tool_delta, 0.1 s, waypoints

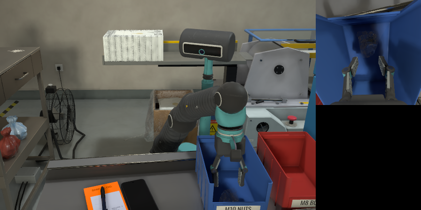R 187 517 699, 3 99 -10, -100 3 2, 55. Camera 576, 0 39 92, 100 0 0

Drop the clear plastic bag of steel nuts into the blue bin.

R506497436508526500500
